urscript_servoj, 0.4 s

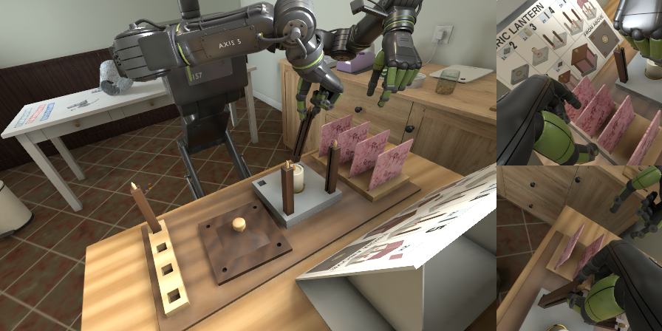R joints 99 1 -89 54 119 -78 -33, 500 95 1025, -17 -16 -97, 1 99 -16, 4, tips 15 33 123, 16 60 125, 7 45 63, -10 43 55, -22 42 51. L joints 67 51 -40 88 86 -82 2, 544 263 1034, -11 -21 -97, -86 50 -1, 35, tips 15 -12 125, 15 -81 125, 6 -43 74, -10 -40 66, -21 -39 59. Torso joints 391. Base. Camera 911 -247 1277, -75 31 -59, 46 88 -12
servoj([1.7254, 0.0183, -1.5541, 0.9488, 2.0813, -1.3545, -0.5758]) # right
rq_move(245) # right
set_thumb([0.015, 0.033, 0.123]) # right
set_index([0.016, 0.060, 0.125]) # right
set_middle([0.007, 0.045, 0.063]) # right
set_ring([-0.010, 0.043, 0.055]) # right
set_little([-0.022, 0.042, 0.051]) # right
servoj([1.1688, 0.8964, -0.7006, 1.5331, 1.5013, -1.4340, 0.0427]) # left
rq_move(161) # left
set_thumb([0.015, -0.012, 0.125]) # left
set_index([0.015, -0.081, 0.125]) # left
set_middle([0.006, -0.043, 0.074]) # left
set_ring([-0.010, -0.040, 0.066]) # left
set_little([-0.021, -0.039, 0.059]) # left
set_torso([0.391])
set_base([0.000, 0.000, 0.0000])

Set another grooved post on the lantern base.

servoj([1.7030, 0.0006, -1.5586, 0.9383, 2.0641, -1.3359, -0.5885]) # right
rq_move(255) # right
set_thumb([0.019, 0.063, 0.110]) # right
set_index([0.022, 0.030, 0.110]) # right
set_middle([0.007, 0.044, 0.063]) # right
set_ring([-0.011, 0.043, 0.056]) # right
set_little([-0.021, 0.041, 0.052]) # right
rq_move(160) # left
set_thumb([0.015, -0.011, 0.124]) # left
set_index([0.015, -0.082, 0.125]) # left
set_middle([0.006, -0.044, 0.073]) # left
set_ring([-0.010, -0.041, 0.065]) # left
set_base([0.000, 0.000, 0.0001])
